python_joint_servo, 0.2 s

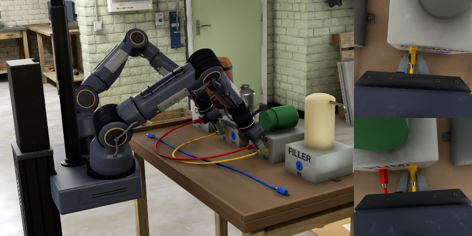R joints 8 56 23 85 102 -36 58, 647 -132 48, 48 2 -88, 4 -100 0, 18. L joints 6 51 14 88 105 -31 61, 636 170 48, 48 2 -88, 4 -100 0, 18. Torso joints 502. Base. Camera -350 -1688 681, 38 89 -26, 91 -40 -5
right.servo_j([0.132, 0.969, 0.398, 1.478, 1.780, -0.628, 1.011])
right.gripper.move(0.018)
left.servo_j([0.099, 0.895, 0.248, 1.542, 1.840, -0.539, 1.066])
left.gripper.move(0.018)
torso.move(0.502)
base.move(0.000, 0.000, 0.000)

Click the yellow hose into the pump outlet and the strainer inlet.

right.servo_j([0.129, 0.966, 0.396, 1.485, 1.778, -0.628, 1.019])
right.gripper.move(0.034)
left.servo_j([0.098, 0.892, 0.247, 1.549, 1.838, -0.538, 1.071])
left.gripper.move(0.034)
